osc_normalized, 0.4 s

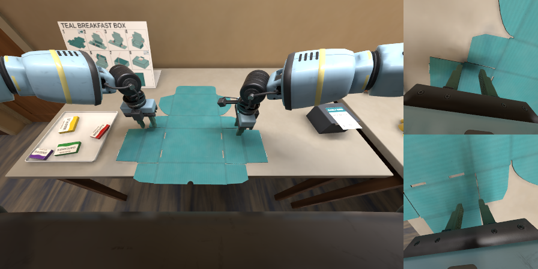R 539 -152 37, 7 0 -100, 100 1 7, 36. L 560 225 35, -1 -1 -100, 1 -100 1, 39. Base. Head 0 55. Camera 199 -1 479, 57 0 -82, 0 -100 0

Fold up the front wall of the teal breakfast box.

[-0.501, 0.316, 0.097, -0.001, -0.184, -0.004, -0.39, -0.222, -0.455, -0.013, 0.003, -0.001, 0.001, -0.63, 0.000, 0.000, 0.000, 0.000, 0.000]
